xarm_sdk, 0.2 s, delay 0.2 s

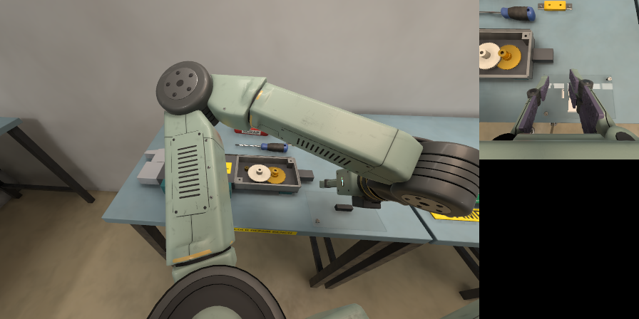R 424 -338 91, 54 -20 -82, -35 -94 0, 36. Base. Head -17 45. Camera 233 -23 458, 68 -21 -71, -29 -96 0
arm.set_servo_cartesian([424.3, -337.6, 90.9, -179.8, -35.1, -20.7])
arm.set_gripper_position(254)
base.move(0.0, 0.0, 0.0)
head.move(-17.0, 45.0)

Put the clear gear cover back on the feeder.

arm.set_servo_cartesian([386.6, -377.2, 70.6, -180.2, -35.1, -20.7])
base.move(0.1, -0.1, 0.0)
